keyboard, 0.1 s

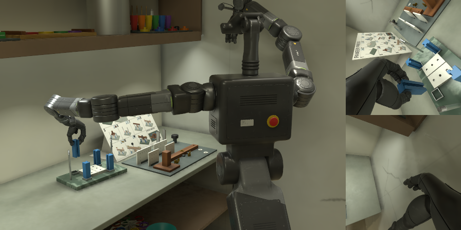R 303 107 2053, 0 100 0, -18 0 98, 96, tips 15 -12 123, 21 106 124, 4 106 125, -13 107 122, -28 104 102. L -440 525 1650, -20 96 19, -68 1 -74, 19, tips 15 -31 124, 24 -65 125, 6 -64 125, -10 -42 56, -22 -42 51. Base. Camera 1515, 0 24 97, 100 1 0

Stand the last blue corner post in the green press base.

L> a2 f14 s2 x15
